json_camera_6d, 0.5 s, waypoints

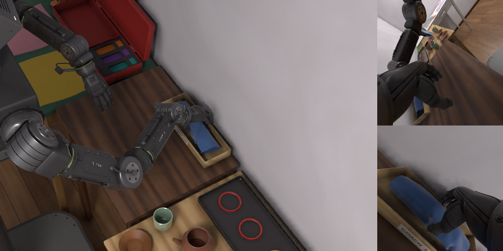R 22 -7 1951, 8 53 84, 78 -56 28, 56, tips 13 5 105, 18 74 106, 4 74 106, -11 74 102, -23 74 92. L -302 -79 1883, 12 55 83, -53 -67 52, 53, tips 13 -6 104, 18 -72 105, 4 -72 105, -10 -72 102, -24 -74 92. Base. Camera 2373, 5 -62 -79
{"right": {"position": [0.022, -0.007, 1.951], "rotation": [-0.623, -0.631, 0.462, 0.777, -0.564, 0.279], "gripper": 0.056, "thumb": [0.013, 0.005, 0.105], "index": [0.018, 0.074, 0.106], "middle": [0.004, 0.074, 0.106], "ring": [-0.011, 0.074, 0.102], "little": [-0.023, 0.074, 0.092]}, "left": {"position": [-0.302, -0.079, 1.883], "rotation": [-0.839, 0.499, -0.216, -0.531, -0.668, 0.521], "gripper": 0.053, "thumb": [0.013, -0.006, 0.104], "index": [0.018, -0.072, 0.105], "middle": [0.004, -0.072, 0.105], "ring": [-0.010, -0.072, 0.102], "little": [-0.024, -0.074, 0.092]}, "base": [0.000, 0.000, 0.000]}

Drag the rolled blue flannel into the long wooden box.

{"right": {"position": [0.009, 0.003, 1.851], "rotation": [-0.657, -0.611, 0.441, 0.742, -0.627, 0.237], "gripper": 0.056, "thumb": [0.013, 0.004, 0.105], "index": [0.018, 0.074, 0.106], "middle": [0.004, 0.074, 0.106], "ring": [-0.011, 0.074, 0.102], "little": [-0.023, 0.076, 0.092]}, "left": {"position": [-0.303, -0.079, 1.883], "rotation": [-0.839, 0.500, -0.215, -0.532, -0.668, 0.521], "gripper": 0.053, "thumb": [0.012, -0.007, 0.105], "index": [0.018, -0.072, 0.105], "middle": [0.004, -0.072, 0.105], "ring": [-0.010, -0.073, 0.102], "little": [-0.023, -0.073, 0.092]}, "base": [0.000, 0.000, 0.000]}
